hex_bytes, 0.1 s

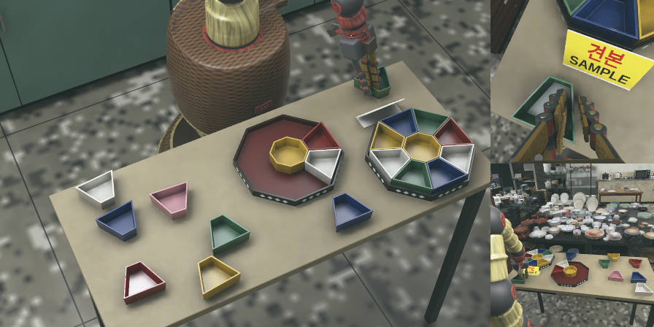R 323 1607 1518, 29 94 -17, -62 5 -78, 18. Camera 2439, -1 79 62, 100 1 0

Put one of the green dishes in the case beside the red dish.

800800800800800800FFF
